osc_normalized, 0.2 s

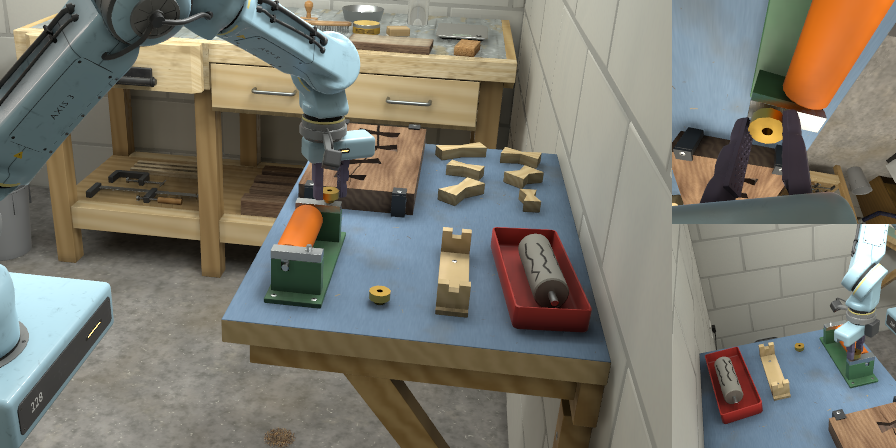R 502 284 92, 0 0 -100, -87 -50 0, 27. Camera 683 -867 571, -12 90 -42, 99 15 3

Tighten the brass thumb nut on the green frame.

[-0.008, 0.032, 0.000, 0.006, 0.009, -0.642, 1.00]
